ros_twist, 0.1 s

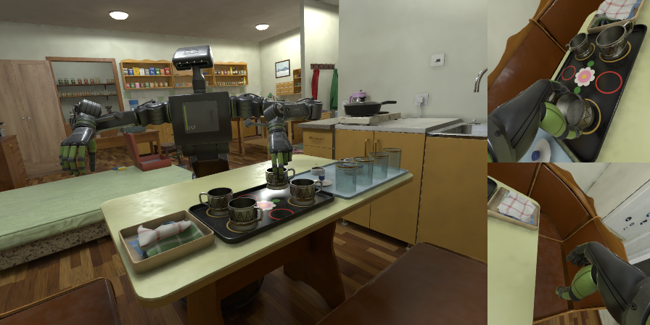R 530 -323 154, 14 0 -99, 99 8 14, 60, tips 15 10 125, 21 84 125, 4 85 126, -12 84 122, -28 87 109. L 474 285 77, -1 0 -100, -100 5 1, 69, tips 15 -6 125, 23 -89 125, 6 -90 125, -10 -43 56, -22 -42 51. Base. Camera 1335 141 328, -97 4 -23, 5 100 -7

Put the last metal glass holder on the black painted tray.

right_twist: {linear: {x: 0.000, y: 0.000, z: 0.000}, angular: {x: 0.00, y: 0.00, z: 0.00}}
right_gripper: {position: 0.060}
right_thumb: {thumb_x: 0.000, thumb_y: 0.000, thumb_z: 0.000}
right_index: {index_x: 0.000, index_y: 0.000, index_z: 0.000}
right_middle: {middle_x: 0.000, middle_y: 0.000, middle_z: 0.000}
right_ring: {ring_x: 0.000, ring_y: 0.000, ring_z: 0.000}
right_little: {little_x: 0.000, little_y: 0.000, little_z: 0.000}
left_twist: {linear: {x: 0.001, y: -0.003, z: -0.022}, angular: {x: 0.00, y: 0.00, z: 0.00}}
left_gripper: {position: 0.055}
left_thumb: {thumb_x: 0.000, thumb_y: 0.000, thumb_z: 0.000}
left_index: {index_x: 0.000, index_y: 0.000, index_z: 0.000}
left_middle: {middle_x: 0.000, middle_y: 0.000, middle_z: 0.000}
left_ring: {ring_x: 0.000, ring_y: 0.000, ring_z: 0.000}
left_little: {little_x: 0.000, little_y: 0.000, little_z: 0.000}
cmd_vel: {linear: {x: 0.000, y: 0.000}, angular: {z: 0.00}}
